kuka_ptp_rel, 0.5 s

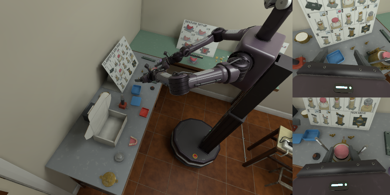R joints 63 19 -99 74 -11 -23 -96, 626 64 114, 61 46 -64, 60 -80 0, 49. L joints 81 59 -119 98 -5 -32 -74, 620 283 157, 76 -4 -64, -5 -100 0, 86. Torso joints 848. Base. Camera 69 993 1039, 35 -52 -78, -77 -64 8

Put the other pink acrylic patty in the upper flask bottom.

R: PTP_REL {A1 -0.52, A2 -0.55, A3 -0.34, A4 -1.05, A5 0.72, A6 0.38, A7 -0.32}
R: GRIP(38.5)
